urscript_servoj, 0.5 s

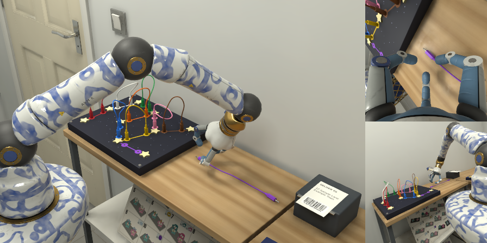R joints 29 54 0 74 32 74 42, 560 -129 43, 0 58 -81, 7 -81 -58, 40, tips 0 -28 133, 24 14 132, -24 14 132. Torso joints 544. Base. Camera -247 -901 788, 59 64 -50, 72 -69 -2
servoj([0.4988, 0.9346, -0.0041, 1.2890, 0.5594, 1.2991, 0.7389])
rq_move(183)
set_thumb([0.000, -0.028, 0.133])
set_index([0.024, 0.014, 0.132])
set_middle([-0.024, 0.014, 0.132])
set_torso([0.544])
set_base([0.000, 0.000, 0.0000])

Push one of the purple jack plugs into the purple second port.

servoj([0.4968, 0.9485, -0.0163, 1.2946, 0.5731, 1.2812, 0.7855])
set_middle([-0.024, 0.014, 0.133])
set_base([0.000, 0.000, 0.0003])
